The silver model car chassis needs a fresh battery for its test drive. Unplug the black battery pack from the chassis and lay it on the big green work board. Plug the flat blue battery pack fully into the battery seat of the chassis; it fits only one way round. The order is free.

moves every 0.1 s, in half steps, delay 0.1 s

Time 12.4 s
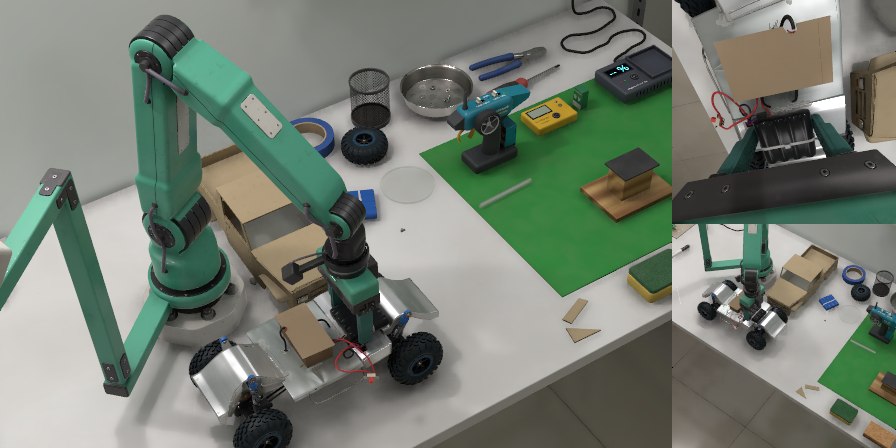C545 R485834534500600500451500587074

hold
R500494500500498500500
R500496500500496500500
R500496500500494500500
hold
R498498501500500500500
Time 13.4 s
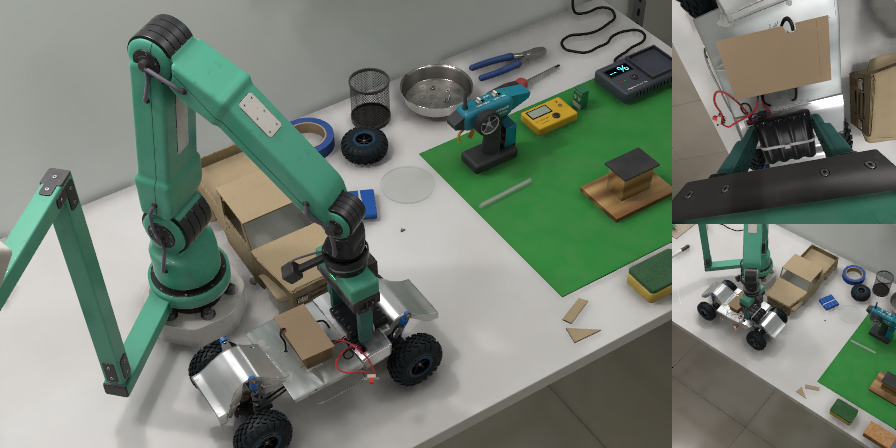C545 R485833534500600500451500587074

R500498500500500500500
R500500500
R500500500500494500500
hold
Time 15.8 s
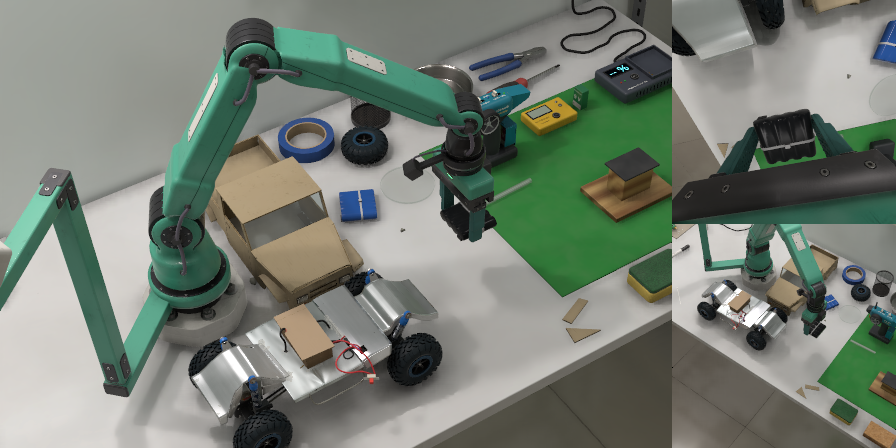C545 R535829584500600500454500589074

R599552599
R601556597500502500500
R597558595
R588560587
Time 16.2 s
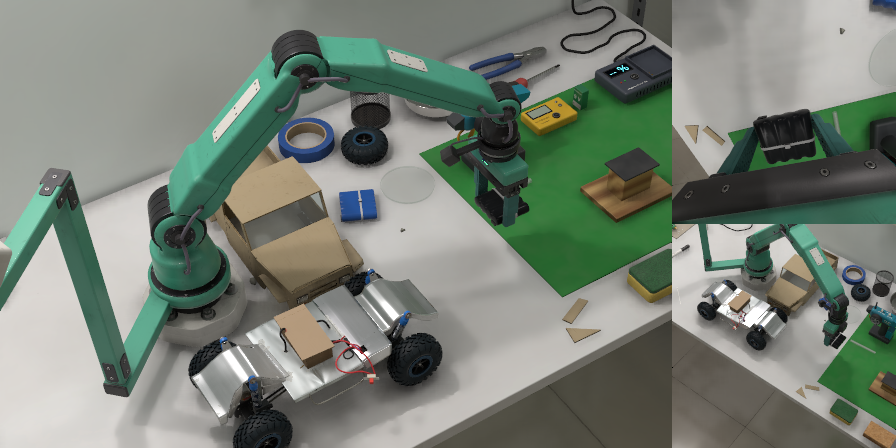C545 R551837599499600500454500589074

R577564575
R558570556
R541578539
R524578522
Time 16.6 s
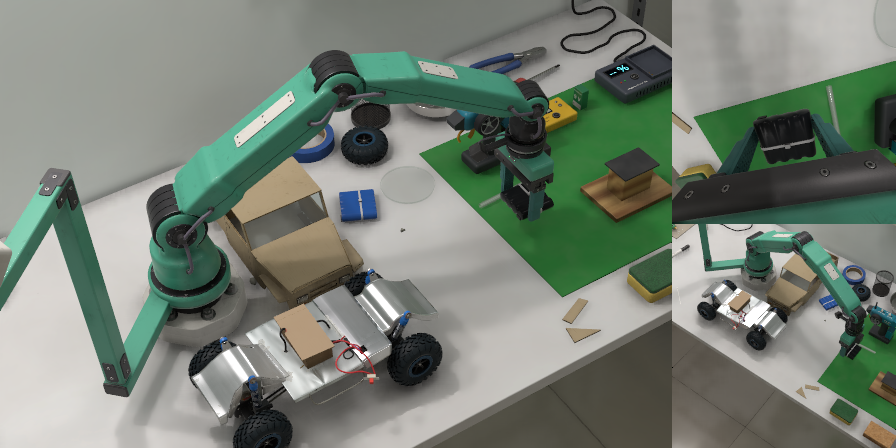C545 R561846609499600500455500589074

R513572511
R505556504
R503542500
R500526500
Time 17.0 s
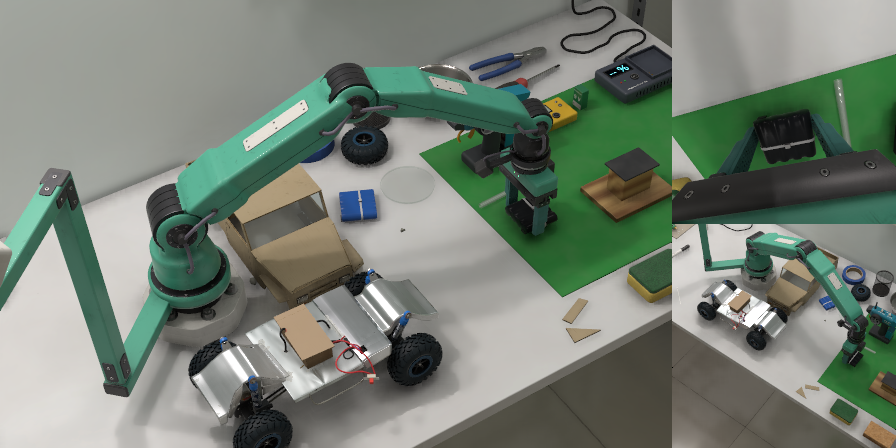C545 R563858611500600500455500589074

hold
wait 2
R500504500500500500520
hold
hold
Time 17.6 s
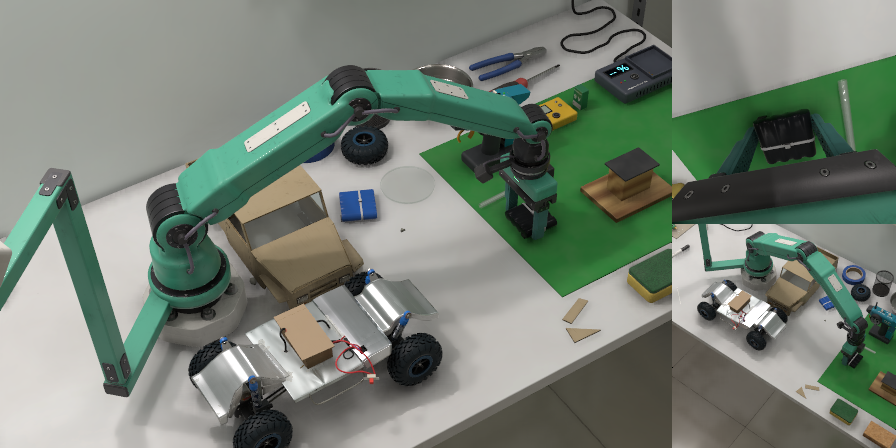C545 R563859611500600500455500589074

hold
hold
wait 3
R500468500
R493440500
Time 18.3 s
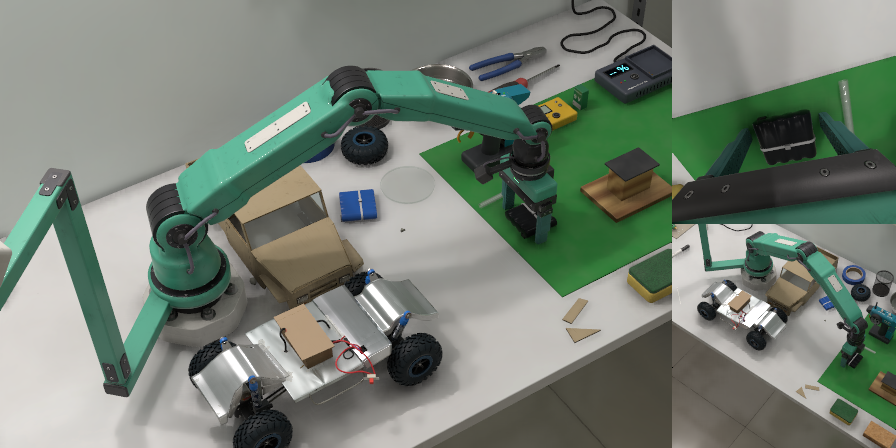C545 R563860611500600500455500589094

R463424510500506500500
R424430518500512500500
R390454529500518500500
R369478531500522500500
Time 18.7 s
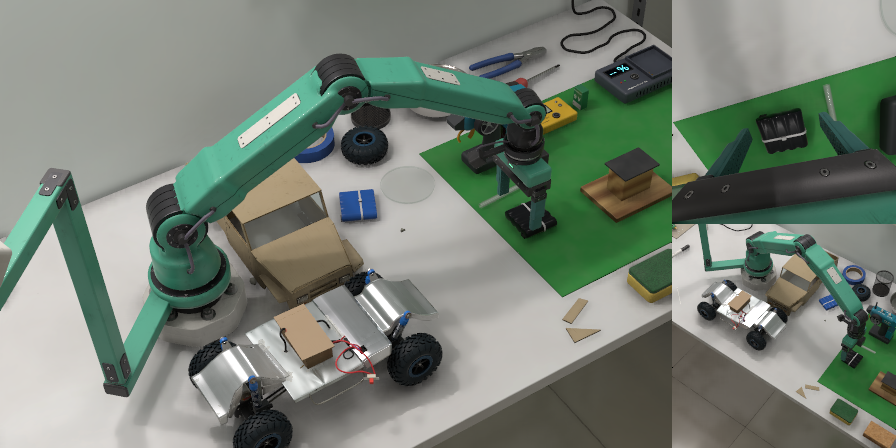C545 R556849613500600500458500591094

R359498534500526500500
R354504534500528500500
R354508534500528500500
R354508534498528501500
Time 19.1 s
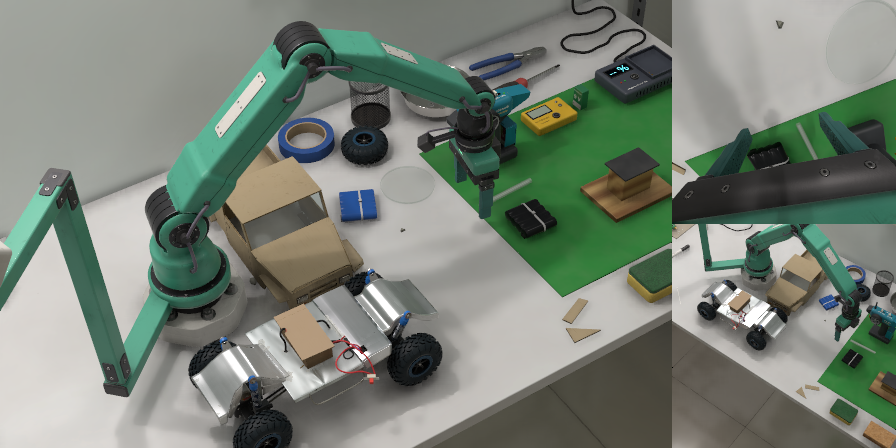C545 R534848618501600500471500596094

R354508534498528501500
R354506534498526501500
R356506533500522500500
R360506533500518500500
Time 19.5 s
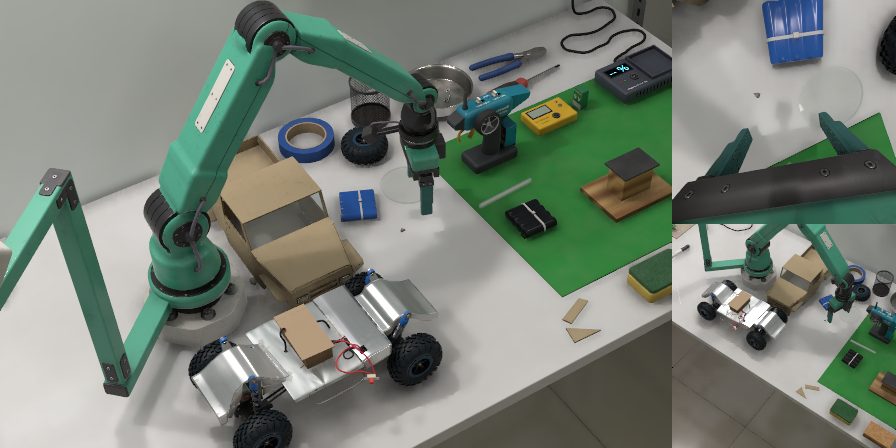C545 R511849624500600500486500599094

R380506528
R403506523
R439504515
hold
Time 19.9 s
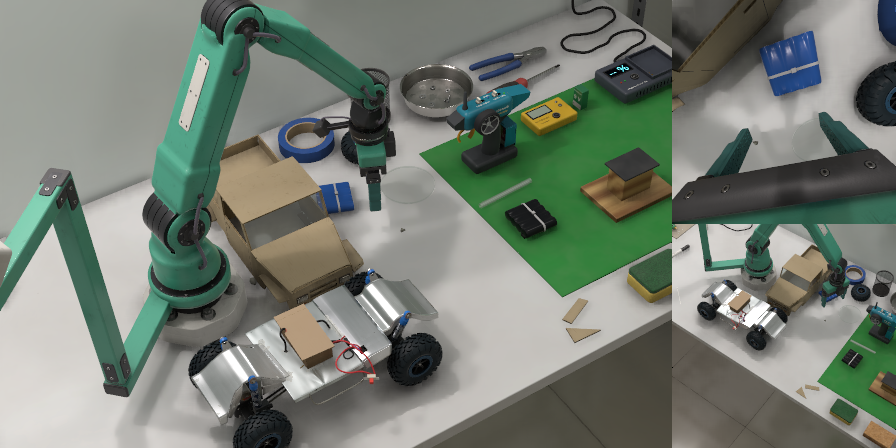C545 R493850628501600500492500600094

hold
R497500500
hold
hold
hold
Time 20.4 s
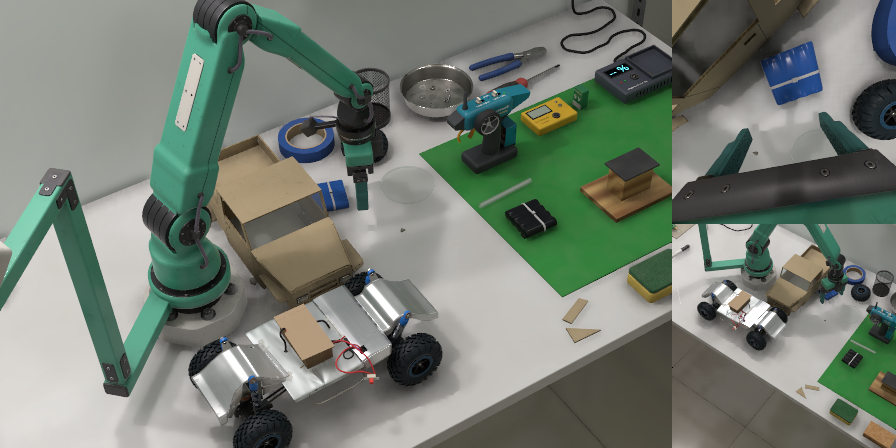C545 R489850629500600500492500600094

R478502511500494500500
R455504520500488500500
R437512529500482500500
R434518531500482500500
R444530526498486501500
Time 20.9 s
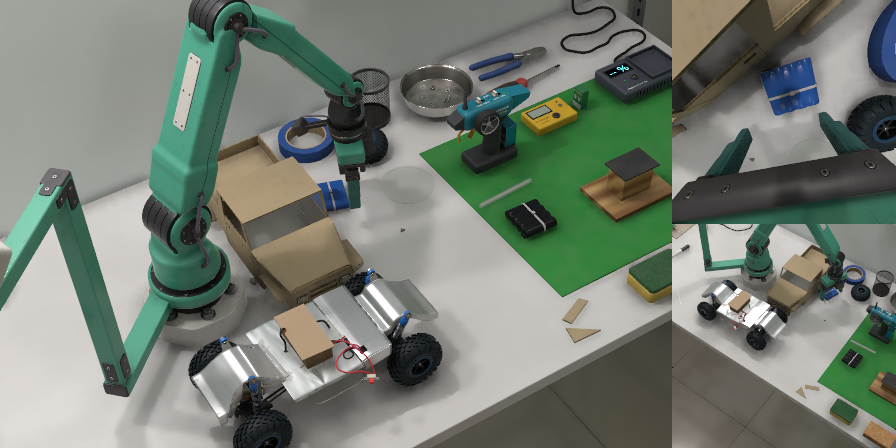C545 R484851632500600500487500599094

R461538518
R477542509
R490542503
R496530501
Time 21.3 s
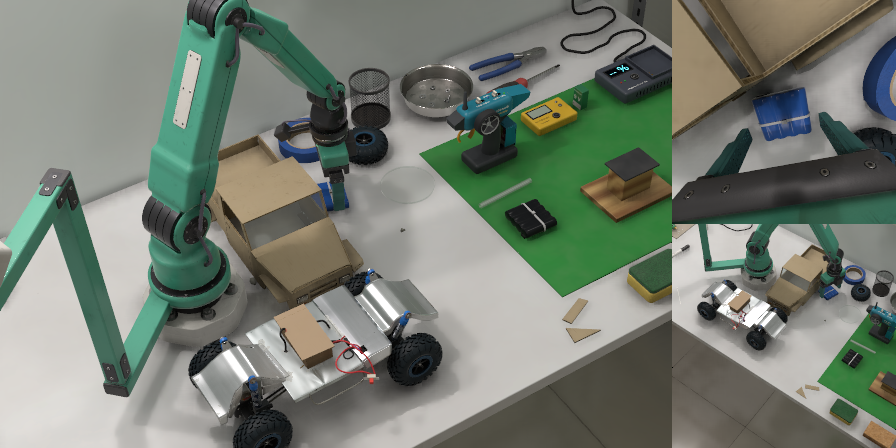C545 R476857635500600500481500598094

hold
hold
R501500502502500499460
R500500500502500499460
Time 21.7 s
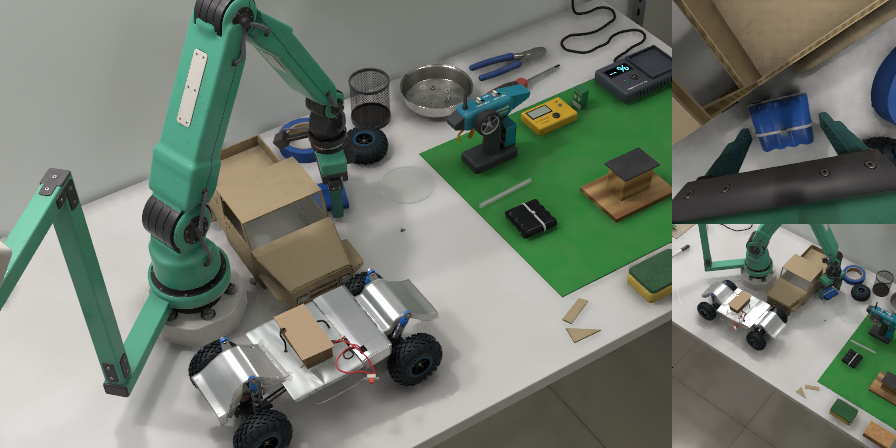C545 R476860635500600500481500598094

R500500500500500500460
R500500500500500500460
R500500500500500500490
R500500500500500500490
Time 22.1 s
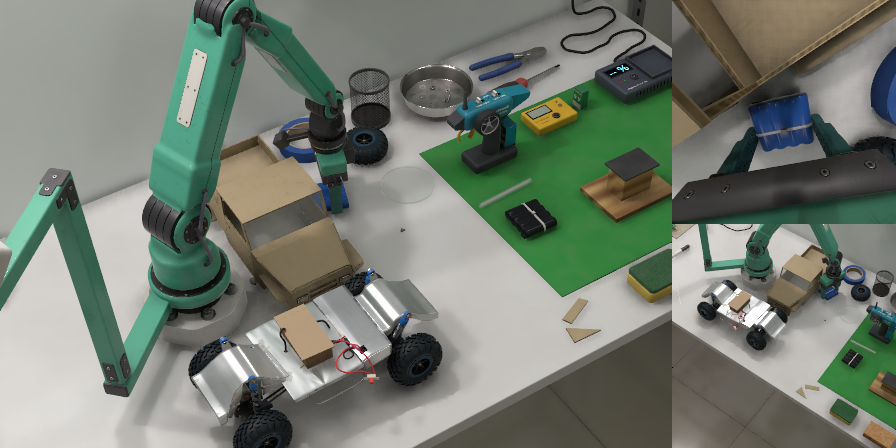C545 R476860635500600500481500598074

R502500499500500500490
hold
hold
R500500500
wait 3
R500470500
R500436500500498500500
R502398499500496500500
R504372495500494500500
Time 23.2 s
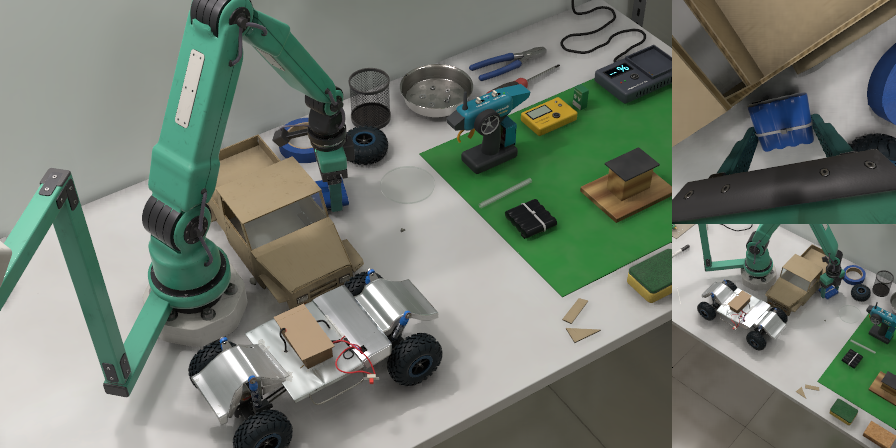C545 R476855635500600500481500598074

R511360487500492500500
R518358477500490500500
R534372455498488501500
R549394432498488501500
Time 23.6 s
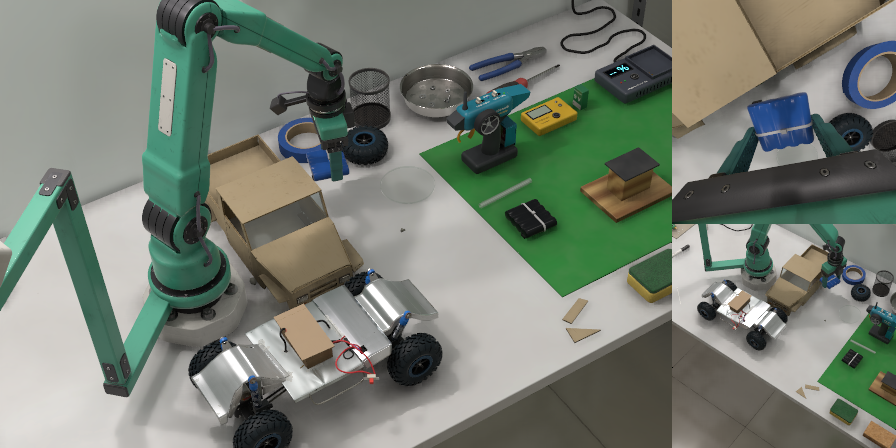C545 R478833633500600500476500597074

R563430407500488500500
R569464388500486500500
R560488372500486500500
R547498361500486500500
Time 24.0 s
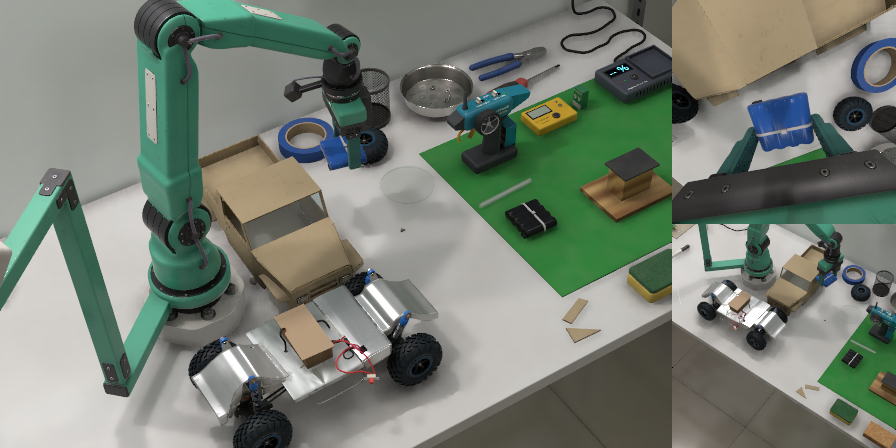C545 R488821618500600500469500595074

R528504356500486500500
R513506352500486500500
R502508350500486500500
R495506350500486500500
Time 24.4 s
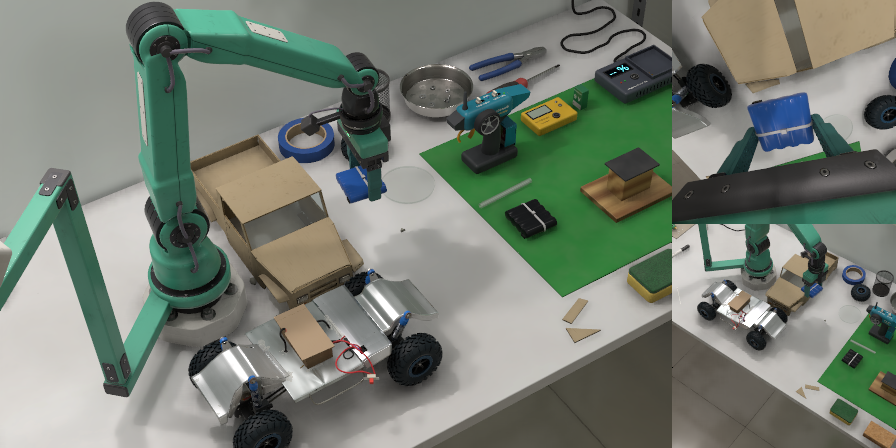C545 R493822595500600500462500592074

R492508350500486500500
R492508350500488500500
R492508350500488500500
R492506350500490500500
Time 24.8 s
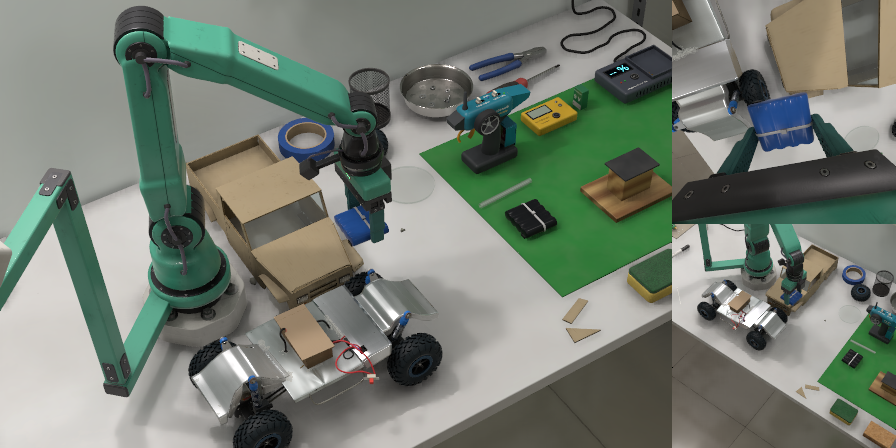C545 R492823571501600500455500589074

R492506350501492502500
R493508354501494502500
R491508373
R495506398500498500500
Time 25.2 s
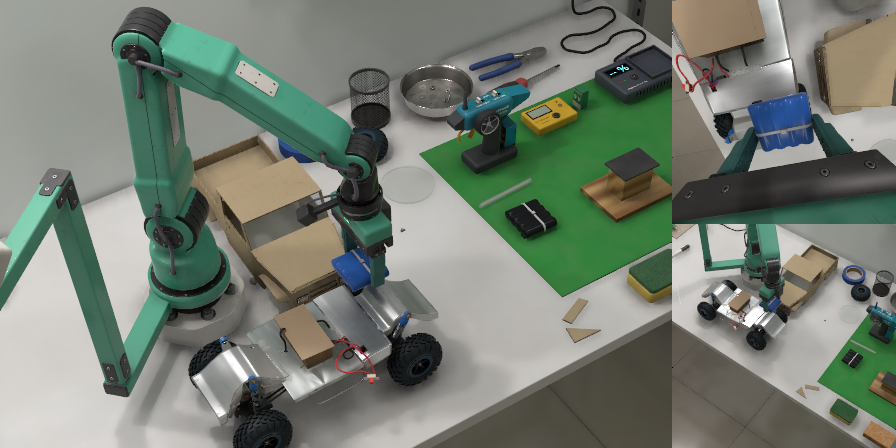C545 R491824548500600500451500587074

R496504434
hold
hold
hold
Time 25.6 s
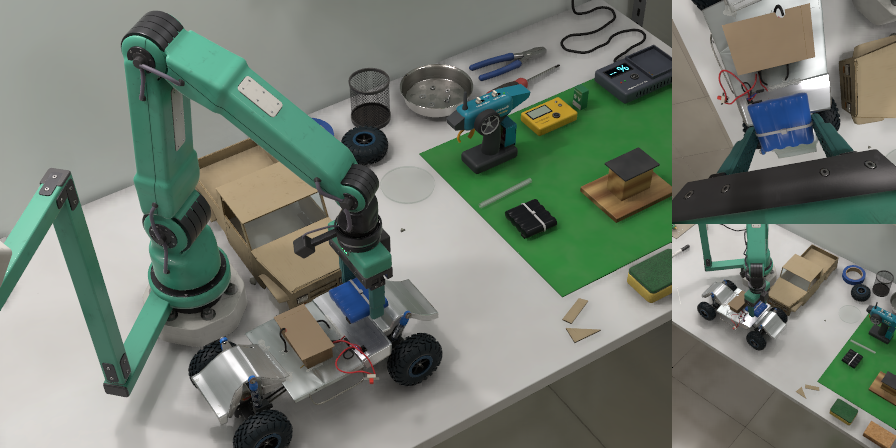C545 R490824538500600500451500587074

hold
hold
hold
R500512500
R500524500500498500500
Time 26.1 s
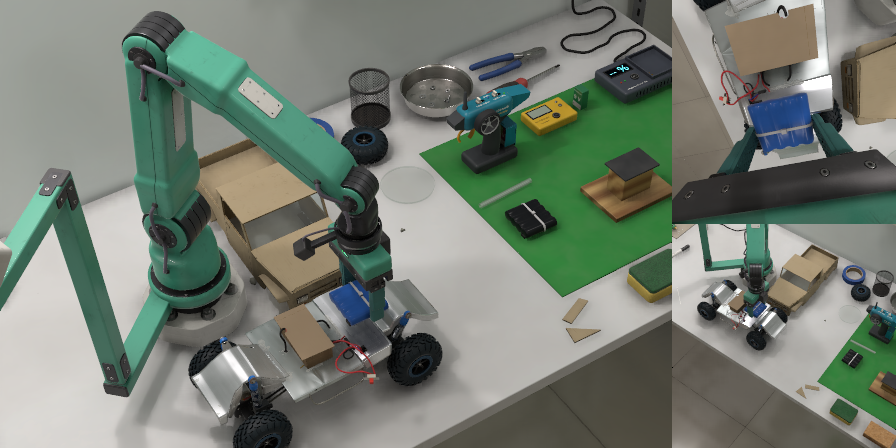C545 R490825537500600500451500587074

R499532498
R499534498
R499532498
R498530501
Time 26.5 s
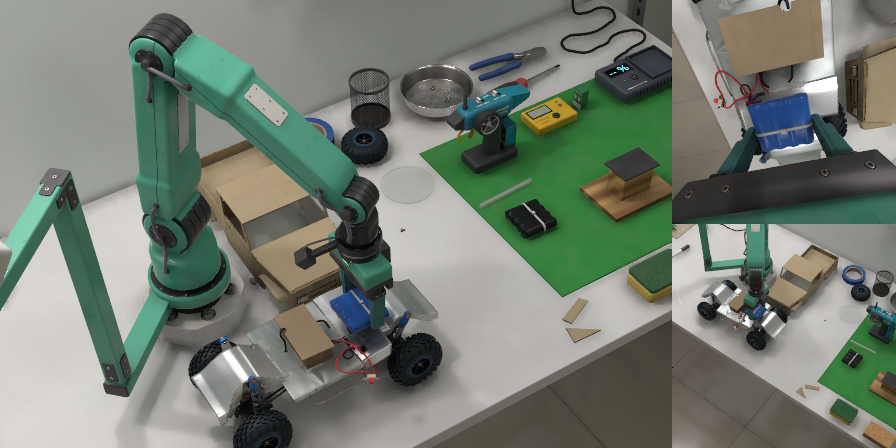C545 R490829537500600500450500587074

R500526500
R500522500
R500518500
R500518500
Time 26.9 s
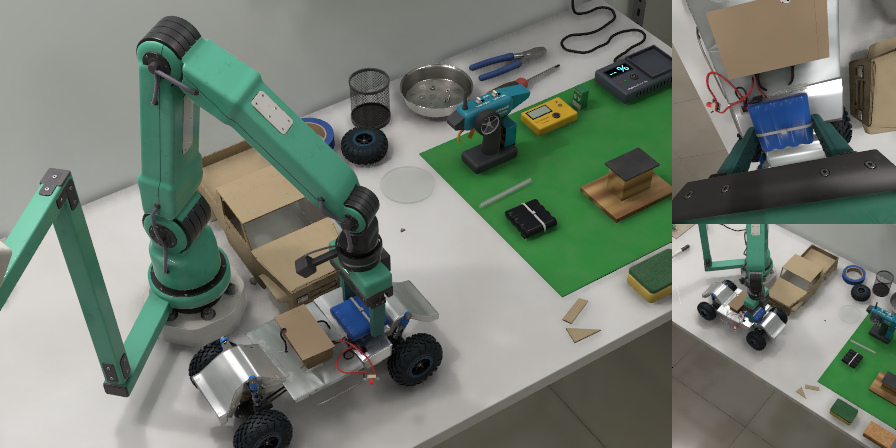C545 R490834537500600500450500586074

R500520500
R500522500
R499522498
R499522498
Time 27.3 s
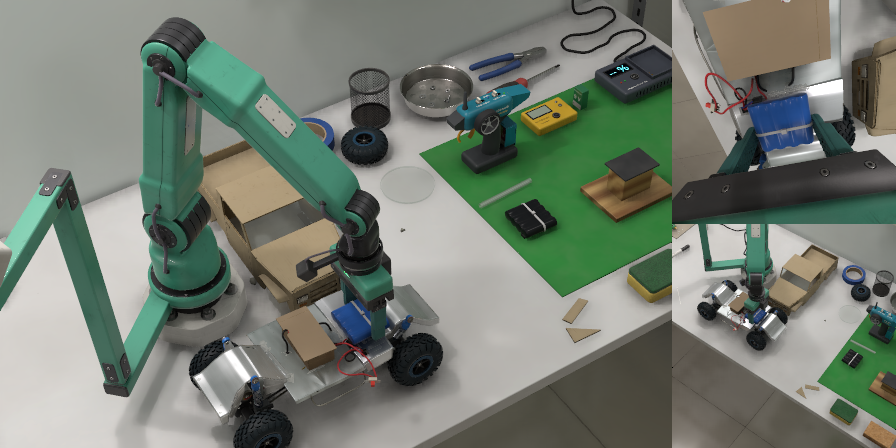C545 R490836537500600500450500586074

R499522498
R499522498
hold
hold
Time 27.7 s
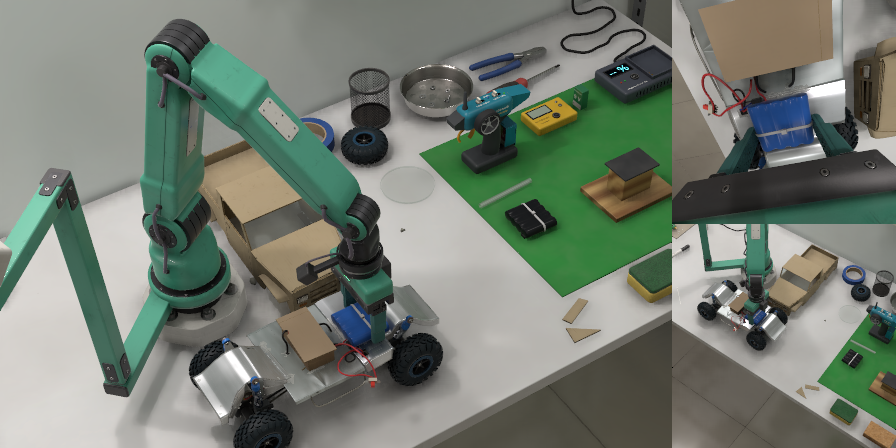C545 R490837537500600500450500587074

R500506500
R500498500
R500490500
R499484498
R499484498
R500486500
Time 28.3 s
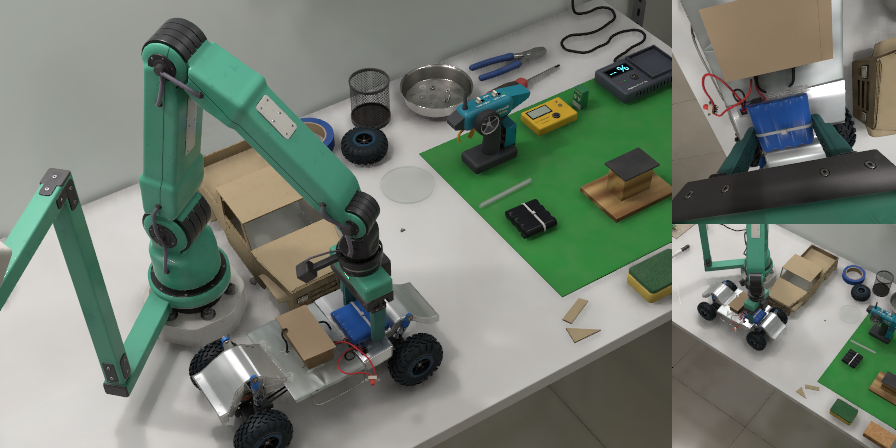C545 R490835537500600500450500587074

hold
hold
hold
R500498500500498500520
hold
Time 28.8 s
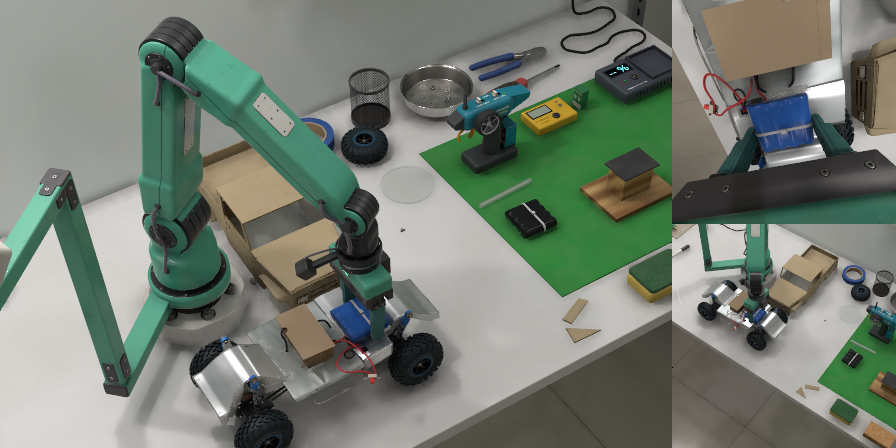C545 R490835537500600500450500587074

hold
hold
R500496500500500500500
R500470500
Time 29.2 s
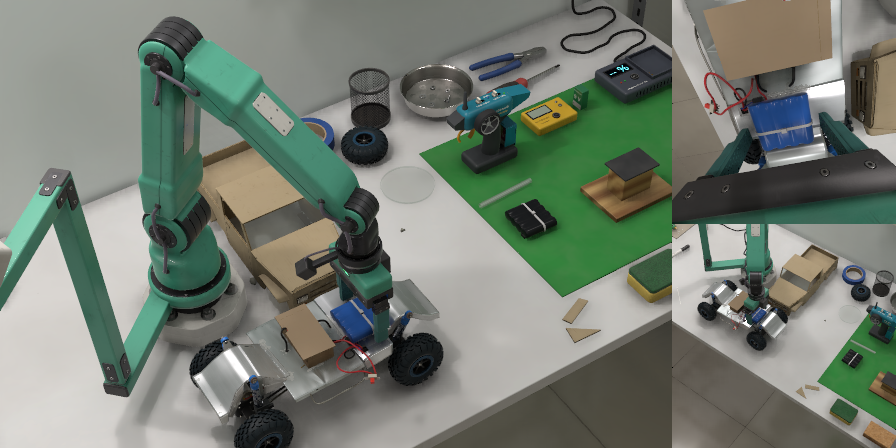C545 R490834537500600500449500586094

R500436500
R500400500
R500376500
R500376500
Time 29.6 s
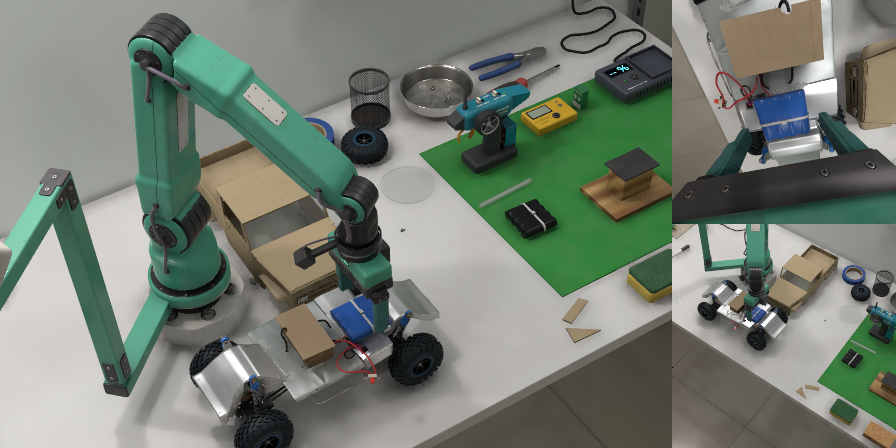C545 R490824537500600500449500586094

R500392500
R498430501
R500462500
hold
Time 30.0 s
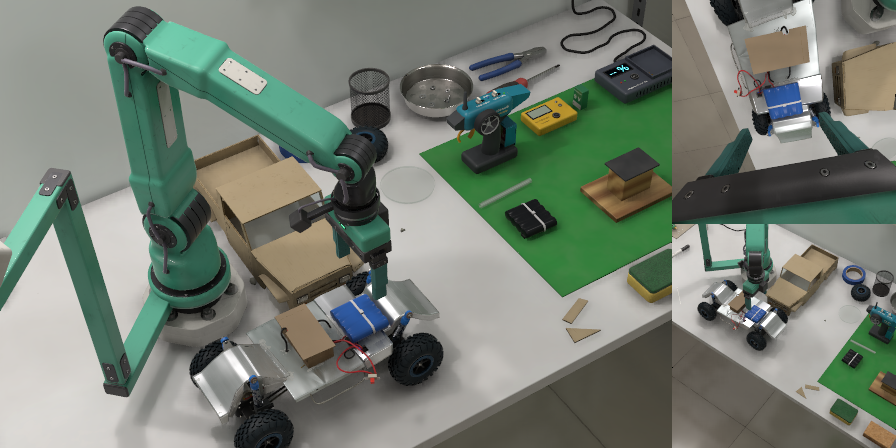C545 R490808537500600500449500586094

R500496500
hold
hold
hold
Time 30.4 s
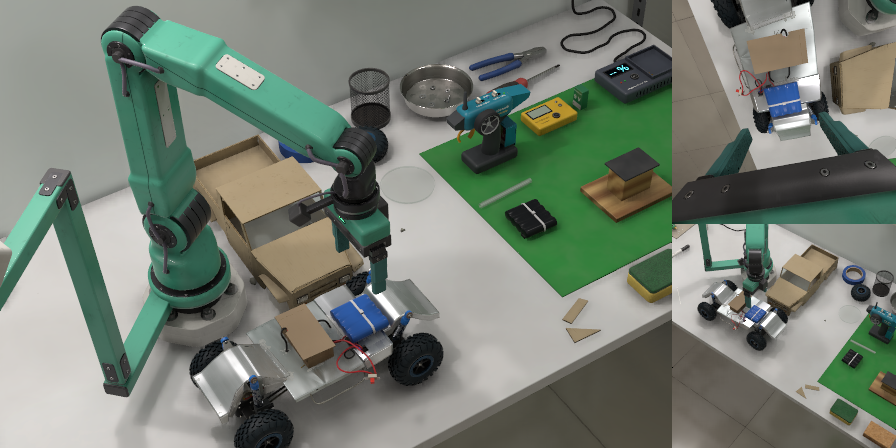C545 R490807537500600500449500586094

hold
hold
hold
hold
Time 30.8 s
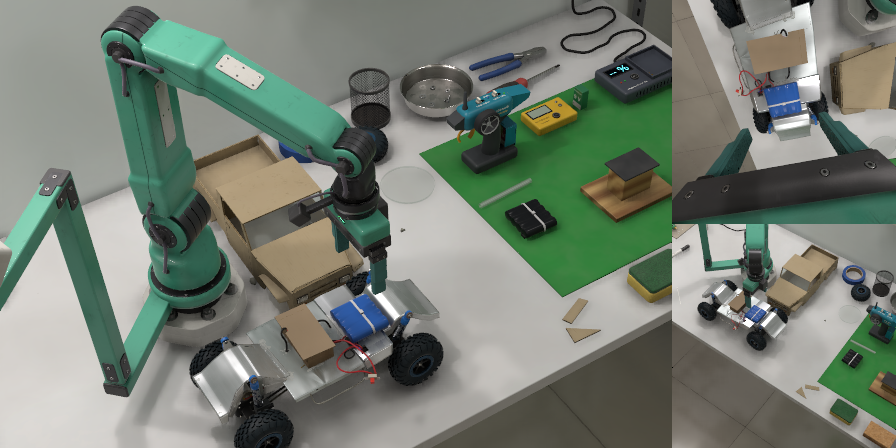C545 R490807537500600500449500586094

hold
